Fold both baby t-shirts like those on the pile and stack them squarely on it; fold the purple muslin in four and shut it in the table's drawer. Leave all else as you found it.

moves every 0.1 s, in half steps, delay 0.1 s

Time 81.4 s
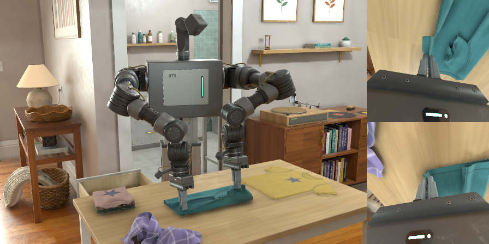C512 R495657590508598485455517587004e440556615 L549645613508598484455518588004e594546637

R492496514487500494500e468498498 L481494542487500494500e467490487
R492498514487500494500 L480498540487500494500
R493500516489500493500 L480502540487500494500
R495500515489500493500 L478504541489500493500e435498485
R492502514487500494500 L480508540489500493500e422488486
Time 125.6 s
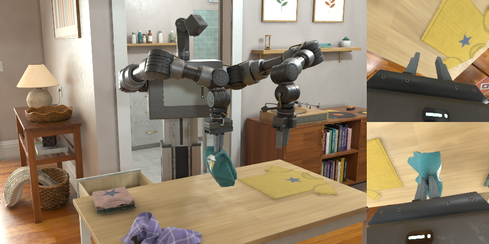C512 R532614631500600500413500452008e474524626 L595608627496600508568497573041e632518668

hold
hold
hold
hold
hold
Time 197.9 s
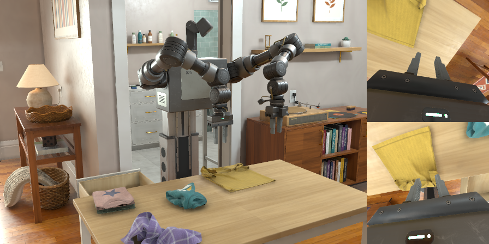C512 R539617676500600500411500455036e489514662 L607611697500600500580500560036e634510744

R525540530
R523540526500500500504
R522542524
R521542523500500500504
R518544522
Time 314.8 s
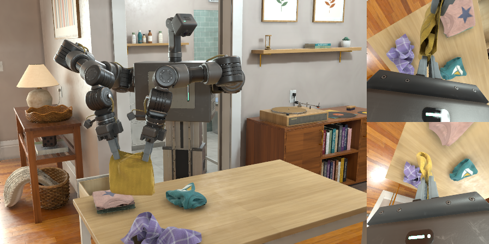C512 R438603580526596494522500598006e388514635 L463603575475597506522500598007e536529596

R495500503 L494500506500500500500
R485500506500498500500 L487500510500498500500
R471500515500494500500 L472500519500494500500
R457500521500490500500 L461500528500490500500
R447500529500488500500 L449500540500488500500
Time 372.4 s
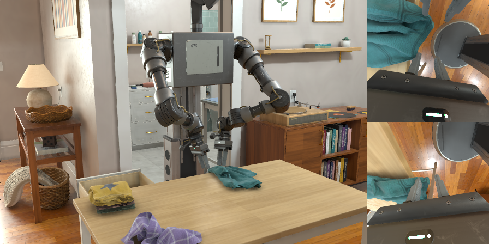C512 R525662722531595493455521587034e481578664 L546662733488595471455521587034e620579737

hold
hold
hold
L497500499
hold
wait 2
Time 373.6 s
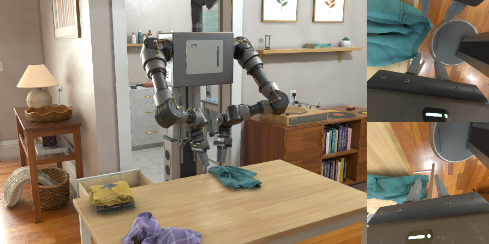C512 R524657723526596495455517588034e481580665 L545657734489596476456516588034e618582739

R504452479505502516500e582444481 L517452485516498495500e465448418
R506454464506502515500e564424462 L528454472516498495500e492426421
R512460442506500510500e522416443 L542460454513498499500e529404431
R519464419507500508500e479422433 L553464436510500501500e559400455
R524470400508500505500e448430433 L567470421508500502500e578412486
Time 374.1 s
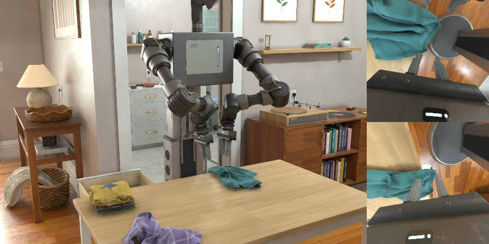C512 R527646712516599500454507589034e494563656 L553645726491599488455506589034e618563720

R526470391508500505500 L570470414508500505500e581428507
R525468394507500503500 L569468417508500505500
R525462406508500502500 L564464424508500505500
R520456416 L556456434
R518450424 L550448440
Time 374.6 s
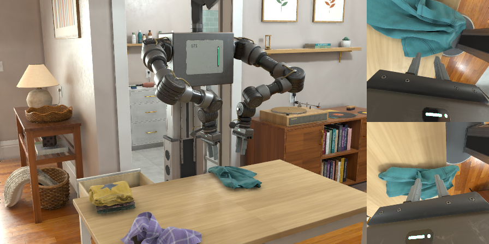C512 R533638689513599506454501589034e484550646 L568638708488599494454500589034e632550722

R515442431 L544442446
R516436432 L545436447
R515430435 L545432450
R514426438 L543424451
R514418441e493426484 L540418453e518426499
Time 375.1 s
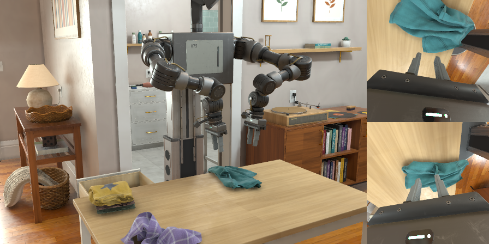C512 R537623672513599506454500589034e479536639 L579623695487599494455500589034e640536722

R511416444 L537416457e515424498
R511418452 L531420463
R507430461 L527430470
R505448474e498454497 L518448480
R502468485e503462498 L512466488
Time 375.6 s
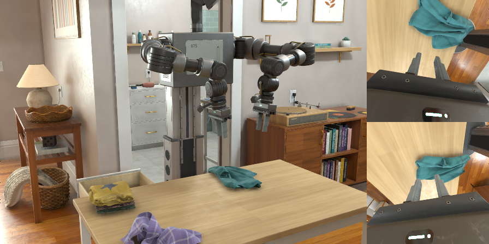C512 R539604660513599506454501589034e476520636 L587604685487599494454500589034e644519722

R503484493
L502496499
hold
hold
R500502500
R498510501e500508500 L500508500e499510498
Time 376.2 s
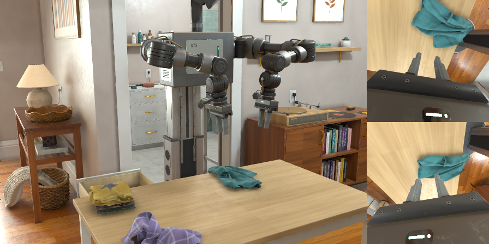C512 R540601659513599506454500589034e476515636 L588601684487599494454500589034e644516723

R498524501e500522500 L500524500e500524500
R500538500e500536500 L500540500e500538500
R499552498e500550500 L500552500e500550500
R499556498e500554500 L500556500e500554500
R500554500e500554500 L500554500e500552500
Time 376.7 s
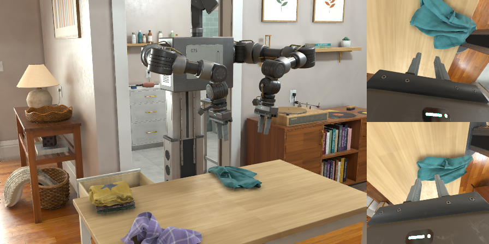C512 R539610659513599506454500589034e476521636 L588609684487599494454500589034e644523722

R500548500e502550499 L500548500e500548500
R500548500e502548499 L500546500e500548500
R500548500e500548500 L500548500e500550500
R500548500e500550500 L500548500e500550500
R500546500e500548500 L500548500e500548500
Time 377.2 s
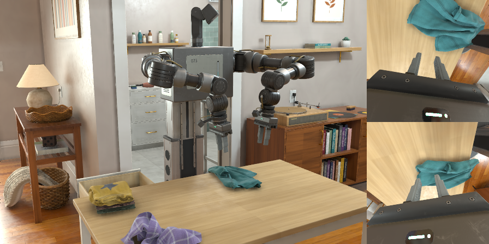C512 R540622659513599506454500589034e476534636 L588622684487599494454500589034e644535722

R500538500e500540500 L500538500e503540501
R500522500 L501522502
hold
hold
Re500504500 L498502501e499504498
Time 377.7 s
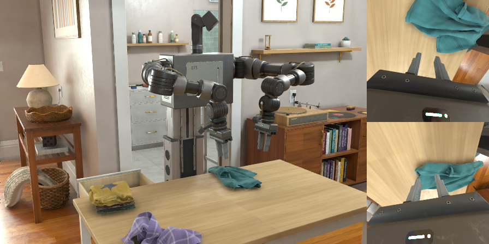C512 R540628659513599506454501589034e476542636 L589628684487599494454500589034e644543723

hold
hold
R500500504500496500500 L498500501500504500500
R501502509498492501500 L497502507499508498500e497488495
R500504516497486502500 L496506512501514497500
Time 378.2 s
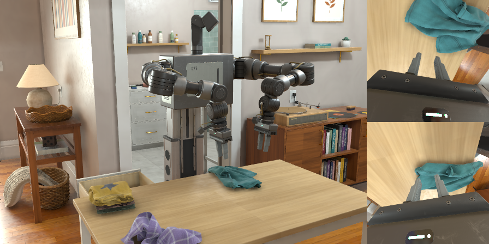C512 R540628659513599506453501588034e476542636 L588628684487599494456500590034e644543722

R501506518498480504500 L495508515500520496500
R503506524498474504500 L494510517500526496500
R504508526496470505500 L492512518500530496503
R503510528495468503500 L492514518501532495500
R503510528495468503500e535486507 L492514518500532493500
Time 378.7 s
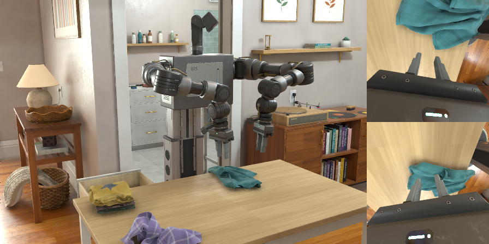C512 R540630665509599505436501577034e481542637 L587631688490599496475501597034e643542721

R502510527496468505500 L492514518500532493500
R501510525496468505500 L492514518501532495500
R502512527496468505500 L494516517501534495500
R504510526495468503500 L495514515499532494500
R504512526496468505500 L495514515499532494500
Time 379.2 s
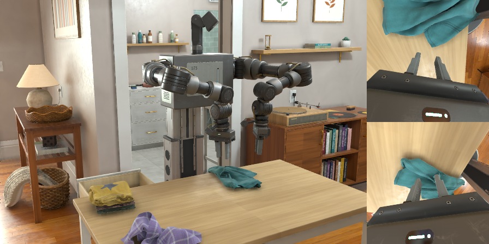C512 R541633671504600503418501557034e489541639 L585634693495600499503501600037e639544718

R503512524496466505500 L493514516501532495500e481490483
R503512521496468505500 L494516513501532495500e476480479
R503512521495468503500 L494516510500532496500e478482483
R503514521498468501500 L494516510498532497500e488500491
R504514523499468498500 L496516509499532498500
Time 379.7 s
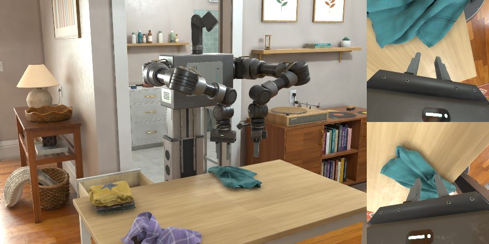C512 R542636677500600500405500532034e497542642 L584638696499600500530500595037e635542714

R504514523499468498500 L497518511500532500500
R506514522499466498500 L495516508498530501500
R506516522501466497500 L493518509498530501500
R506518522501468497500 L494520510498530501500
R506518522501468497500 L493520509499532503500
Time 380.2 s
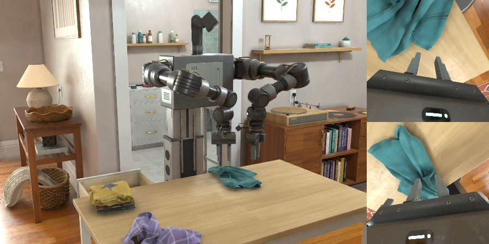C512 R543640683502600500400502501034e502546644 L582643698499600499556501583037e634545714

R505518520501468497500 L495520508499532503500e503522505
R505518520501468497500 L497520507498532501500e503524505
R505518520499468498500 L497520507498530501500e499520503
R507520519499466498500 L497520507498530501500
R507520519501468497500 L497520507498530501500
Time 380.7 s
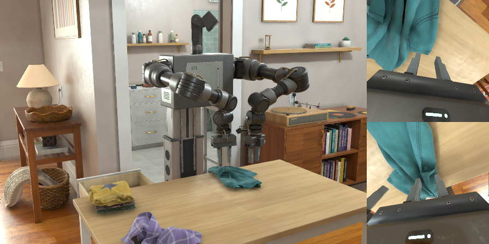C512 R544644687503600501403504476034e504548646 L582648700498600498574503567037e635549715

R505518516501470497500e512510509 L496520505498528501500
R504516514501474497500 L497518502500526500500
R503512510499482498500 L498512501500518500500
R501508506500488500500 L499508503500512500500
hold
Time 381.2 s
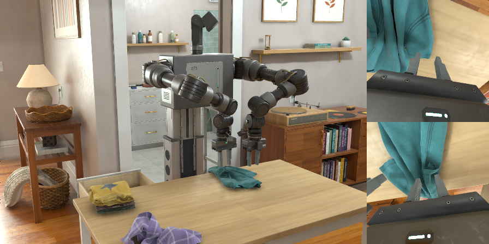C512 R545648691505600502410505456034e507551648 L581652700497600498587503550037e634552715

hold
hold
R500504500 L499502498
R501510502 L499508498
R501520502 L497516499
R501528502 L497522499
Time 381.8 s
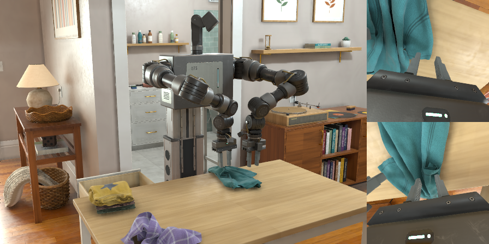C512 R546649691504600502411505454034e507552648 L581653700497600499587503549037e634553715

R500532500 L497526499
R502532499 L496528498
R500532500 L497528499
R501532502 L497526499
R501524502 L497520499
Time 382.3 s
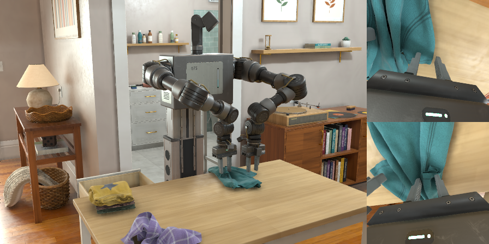C512 R546657691504600502411505454034e507558649 L580660700497600499587503549037e633558715

R501516502502500499500 L499514498
hold
hold
R500500500
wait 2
R497502499500500500490
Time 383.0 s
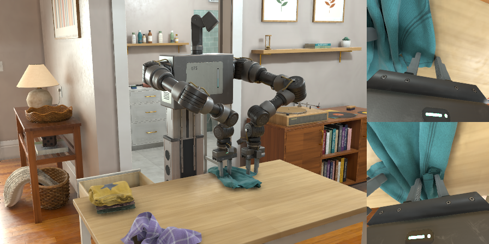C512 R546660691505600503411506454034e507561650 L580662700497600499587503549037e632561715

R495502496500500500490
R493502497499500498490
R496500498497500499490
R497500499498500501490
R499500498500500500494
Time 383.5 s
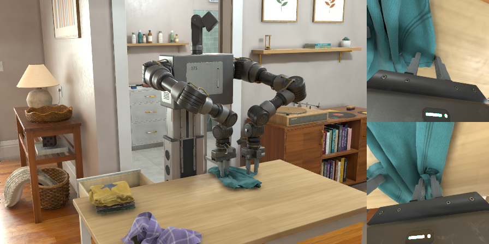C512 R545660690505600502411505454014e506561649 L580662700497600499587503549037e632561715

R499500498500500500500
hold
hold
R500500500500500500497
hold
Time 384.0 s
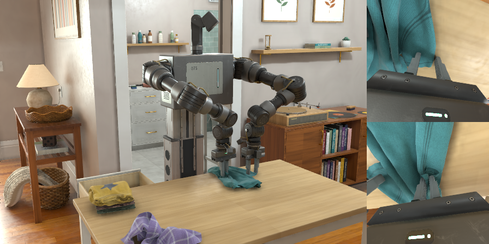C512 R545660690505600502411505454006e506561649 L580662700497600499587503549037e632561715

hold
hold
R497500499
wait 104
L500502500
L500504500
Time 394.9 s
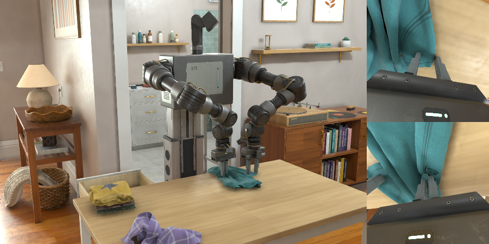C512 R545660690505600502411505454006e506561649 L580662700497600498587503549037e632561715

L498506501
L498504501
L500504500
L500504500
hold
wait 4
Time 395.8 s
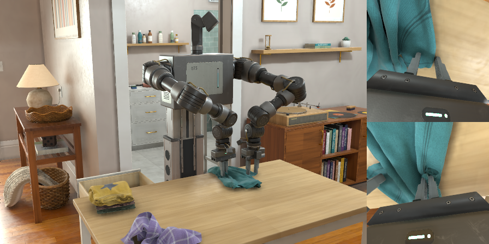C512 R545660690505600502411505454006e506561649 L580663700497600498587504549037e632562715

L498504501500500500496
L497504499
L495504499500498500491
L495504499
L495504499500500500493
L493504497
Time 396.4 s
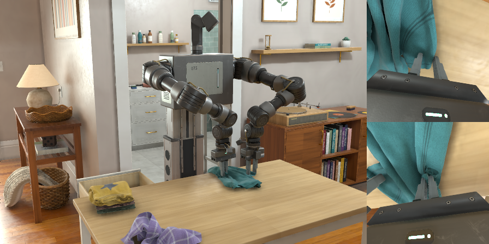C512 R545660690505600502411505454006e506561649 L579663699496600498587504549021e632562715

L493504497502500499495
L493504497
L493504497502500499495
L493502497
L493504497500500500497
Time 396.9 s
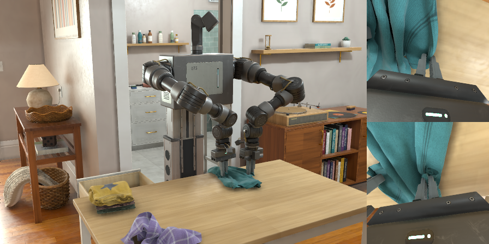C512 R544660690505600502411505454006e506561649 L577663699497600498587504549010e630562714

L493504497
L496504498500500500495
L496504498
hold
hold
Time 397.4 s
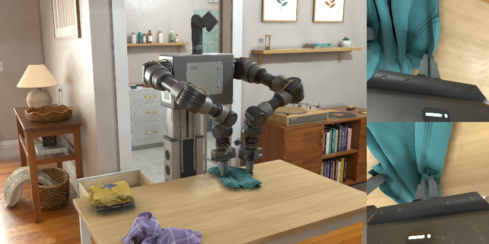C512 R545660690505600502411505454006e506561649 L576663698497600498587504549003e629562713

hold
L500502500
hold
L499504498
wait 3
R500496500 L500498500
R499488498499502503500 L501490502499498498500
R498476497498506504500 L504478502501496497500
R498464497499510505500 L504466502502492496500
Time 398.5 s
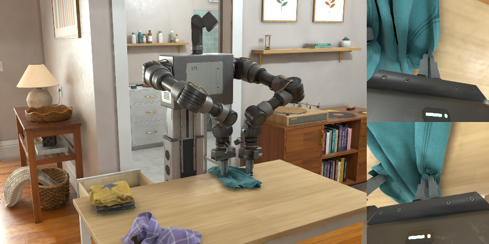C512 R544659690504600502411504455006e506561649 L576662698497600498587503550003e629562713

R496456498499516505500 L504456507504486495500
R491454496499522505500 L505452509502480496500
R487454494498528504500e500458493 L507452512501474497500
R482458492499534503500 L509454511502468499500
R476458491501538502500 L508456514502464499500
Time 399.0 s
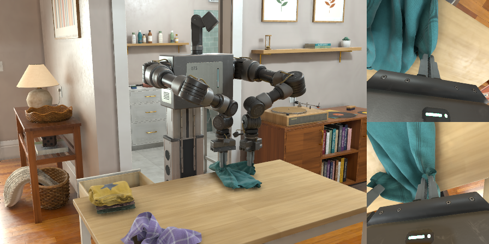C512 R542647688500600500403500475006e507551648 L578650700500600499576501565003e631553712

R471460490501538502500 L510458517502462499500
R464462487500538500500 L511460519500462500500
R458466483500538500500 L511460519500462500500e514466508
R455468483500538500500e460454480 L513462522500462500500e513456506
R450470483500538500500e462448483 L514464524502464499500e508446502
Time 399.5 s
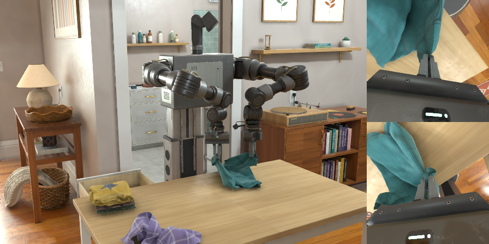C512 R533638685500600500400500507006e498543643 L581639705500600499551501586003e634545714

R450474483500534500500e478464490 L514470524502468499500e511456507
R453480484501530502500e456476484 L513474522502472499500e512472509
R464486487501522502500 L510482517500478500500e513484511
R476492491502514499500 L508490509500486500500e506490506
R488498496500506500500
